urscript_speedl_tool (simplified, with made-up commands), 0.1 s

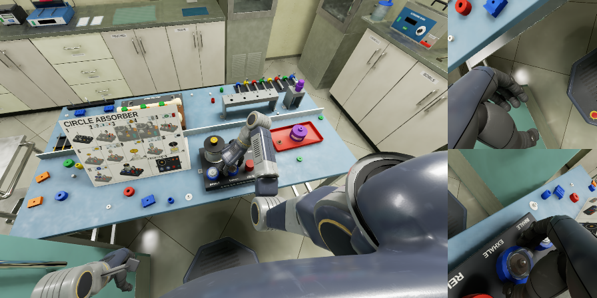R 36 664 342, 0 100 0, -84 0 -54, 53, tips 17 12 124, 24 80 125, 6 80 125, -10 43 56, -22 42 50. L -279 644 -30, 15 88 -44, 28 -47 -84, 40, tips 15 -19 124, 21 -74 125, 4 -74 126, -12 -75 122, -27 -77 109. Base. Head -18 56. Camera 737, 0 83 55, 100 0 0

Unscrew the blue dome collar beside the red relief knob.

right: speedl(in_tool([-0.005, 0.006, 0.002, -0.01, 0.00, 1.76]), a=5)
right: rq_move(101)
right: set_thumb([0.000, 0.000, 0.000])
right: set_index([0.000, 0.000, 0.000])
right: set_middle([0.000, 0.000, 0.000])
right: set_ring([0.000, 0.000, 0.000])
right: set_little([0.000, 0.000, 0.000])
left: speedl(in_tool([0.000, 0.000, 0.000, 0.00, 0.00, 0.00]), a=5)
left: rq_move(148)
left: set_thumb([0.000, 0.000, 0.000])
left: set_index([0.000, 0.000, 0.000])
left: set_middle([0.000, 0.000, 0.000])
left: set_ring([0.000, 0.000, 0.000])
left: set_little([0.000, 0.000, 0.000])
set_base([0.000, 0.000, 0.00])
set_head([0.00, 0.00])
